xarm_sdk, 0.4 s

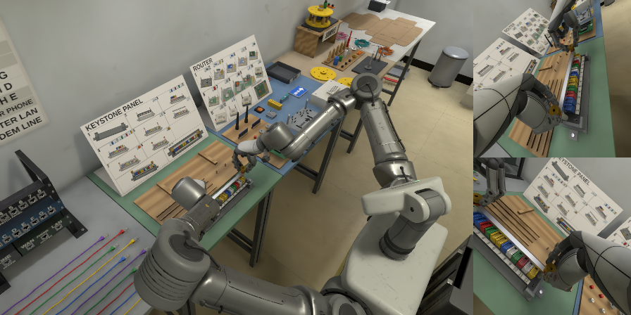R 608 -132 94, 0 1 -100, 98 21 0, 14, tips 16 35 133, 25 66 134, 5 65 134, -11 47 60. L 609 108 94, 1 0 -100, -63 78 0, 15, tips 16 -35 133, 26 -67 135, 6 -65 134, -11 -47 60. Base. Camera 122 562 995, 43 -57 -71, -77 -64 5
right.set_servo_cartesian([607.6, -132.3, 93.6, 179.8, -0.4, 102.2])
right.set_gripper_position(117)
right.move_thumb(16.1, 34.9, 133.3)
right.move_index(25.2, 65.9, 134.5)
right.move_middle(5.0, 65.0, 133.6)
right.move_ring(-10.7, 47.0, 60.0)
left.set_servo_cartesian([609.0, 108.0, 94.2, -179.9, 0.5, -141.2])
left.set_gripper_position(123)
left.move_thumb(16.1, -34.8, 133.0)
left.move_index(26.4, -67.3, 135.1)
left.move_middle(6.4, -64.7, 133.9)
left.move_ring(-10.8, -46.6, 60.3)
base.move(0.0, 0.0, 0.0)

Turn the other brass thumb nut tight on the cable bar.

right.set_servo_cartesian([609.2, -131.7, 94.6, 180.0, 0.2, 75.7])
right.set_gripper_position(0)
right.move_thumb(16.6, 65.1, 120.2)
right.move_index(22.8, 50.5, 128.6)
right.move_middle(6.0, 53.6, 128.7)
right.move_ring(-10.6, 46.3, 60.4)
left.set_servo_cartesian([607.9, 106.8, 92.9, -180.3, 0.3, -167.3])
left.set_gripper_position(2)
left.move_thumb(17.0, -65.1, 120.1)
left.move_index(22.9, -48.5, 128.1)
left.move_middle(5.7, -52.1, 128.2)
left.move_ring(-10.7, -46.0, 60.4)
base.move(0.1, 0.1, 0.0)
